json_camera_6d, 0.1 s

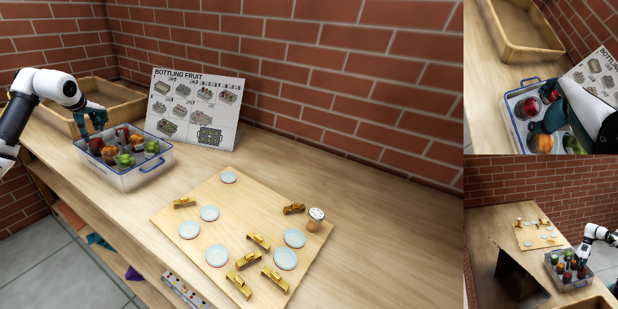R -480 -76 784, -4 83 56, -3 -56 83, 67, tips 15 6 125, 24 88 126, 7 88 125, -10 41 65, -22 39 60. Base. Camera 525, 4 -83 -56
{"arm": {"position": [-0.480, -0.076, 0.784], "rotation": [-0.999, -0.019, -0.051, -0.032, -0.560, 0.828], "gripper": 0.067, "thumb": [0.015, 0.006, 0.125], "index": [0.024, 0.088, 0.126], "middle": [0.007, 0.088, 0.125], "ring": [-0.010, 0.041, 0.065], "little": [-0.022, 0.039, 0.060]}, "base": [0.000, 0.000, 0.000]}

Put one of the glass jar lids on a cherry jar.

{"arm": {"position": [-0.449, -0.082, 0.750], "rotation": [-0.998, -0.015, -0.059, -0.041, -0.559, 0.828], "gripper": 0.068, "thumb": [0.015, 0.005, 0.125], "index": [0.024, 0.088, 0.126], "middle": [0.006, 0.088, 0.126], "ring": [-0.010, 0.041, 0.065], "little": [-0.021, 0.039, 0.059]}, "base": [0.000, 0.000, 0.000]}
